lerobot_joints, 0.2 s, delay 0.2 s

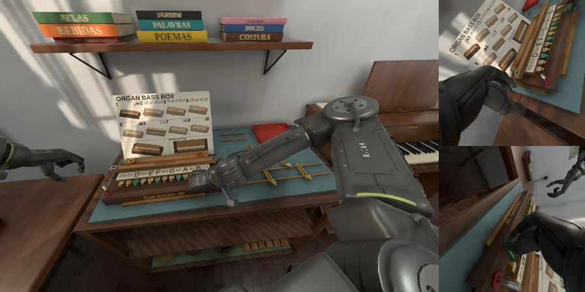R joints 106 50 -124 135 33 -41 29, 442 -95 68, 48 -14 -87, 27 96 0, 0, tips 13 31 104, 13 48 105, 6 37 56, -8 33 50, -18 33 45. L joints 102 56 -103 80 118 -57 -36, 593 272 152, 0 0 -100, -60 80 0, 32, tips 12 -17 104, 20 -62 105, 5 -61 105, -8 -34 55, -18 -32 50. Torso joints 620. Base. Head -24 40. Camera 131 -34 520, 70 -31 -64, -41 -91 0
{"right_j1.pos": 106.2, "right_j2.pos": 50.3, "right_j3.pos": -124.3, "right_j4.pos": 135.3, "right_j5.pos": 33.2, "right_j6.pos": -41.1, "right_j7.pos": 29.5, "right_grip.pos": 0, "right_thumb_x.pos": 12.5, "right_thumb_y.pos": 30.8, "right_thumb_z.pos": 104.1, "right_index_x.pos": 13.3, "right_index_y.pos": 48.1, "right_index_z.pos": 105.3, "right_middle_x.pos": 5.7, "right_middle_y.pos": 37.2, "right_middle_z.pos": 56.1, "right_ring_x.pos": -8.1, "right_ring_y.pos": 33.3, "right_ring_z.pos": 50.2, "right_little_x.pos": -18.0, "right_little_y.pos": 33.0, "right_little_z.pos": 45.3, "left_j1.pos": 102.0, "left_j2.pos": 55.6, "left_j3.pos": -102.7, "left_j4.pos": 80.2, "left_j5.pos": 117.9, "left_j6.pos": -56.8, "left_j7.pos": -36.2, "left_grip.pos": 39, "left_thumb_x.pos": 12.3, "left_thumb_y.pos": -17.0, "left_thumb_z.pos": 104.3, "left_index_x.pos": 19.7, "left_index_y.pos": -61.5, "left_index_z.pos": 105.0, "left_middle_x.pos": 4.9, "left_middle_y.pos": -61.1, "left_middle_z.pos": 105.0, "left_ring_x.pos": -8.4, "left_ring_y.pos": -34.0, "left_ring_z.pos": 55.1, "left_little_x.pos": -18.0, "left_little_y.pos": -32.3, "left_little_z.pos": 49.7, "t1.pos": 619.7, "forward.pos": 0.0, "left.pos": 0.0, "turn_left.pos": 0.0, "pan.pos": -24.0, "tilt.pos": 40.0}

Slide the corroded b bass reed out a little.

{"right_j1.pos": 107.5, "right_j2.pos": 50.3, "right_j3.pos": -124.1, "right_j4.pos": 136.0, "right_j5.pos": 34.9, "right_j6.pos": -41.4, "right_j7.pos": 29.1, "right_grip.pos": 2, "right_thumb_x.pos": 12.5, "right_thumb_y.pos": 28.8, "right_thumb_z.pos": 104.1, "right_index_x.pos": 13.3, "right_index_y.pos": 50.1, "right_index_z.pos": 105.3, "right_middle_x.pos": 5.7, "right_middle_y.pos": 37.2, "right_middle_z.pos": 57.2, "right_ring_x.pos": -8.1, "right_ring_y.pos": 33.4, "right_ring_z.pos": 51.5, "right_little_x.pos": -18.0, "right_little_y.pos": 33.1, "right_little_z.pos": 46.3, "left_j1.pos": 102.0, "left_j2.pos": 55.6, "left_j3.pos": -102.7, "left_j4.pos": 80.2, "left_j5.pos": 117.8, "left_j6.pos": -56.8, "left_j7.pos": -36.2, "left_grip.pos": 39, "left_thumb_x.pos": 12.4, "left_thumb_y.pos": -16.8, "left_thumb_z.pos": 104.3, "left_index_x.pos": 19.7, "left_index_y.pos": -61.5, "left_index_z.pos": 105.0, "left_middle_x.pos": 4.9, "left_middle_y.pos": -60.4, "left_middle_z.pos": 104.9, "left_ring_x.pos": -8.5, "left_ring_y.pos": -34.0, "left_ring_z.pos": 55.2, "left_little_x.pos": -17.5, "left_little_y.pos": -32.4, "left_little_z.pos": 49.2, "t1.pos": 619.8, "forward.pos": 0.0, "left.pos": 0.1, "turn_left.pos": 0.0, "pan.pos": -23.9, "tilt.pos": 39.9}
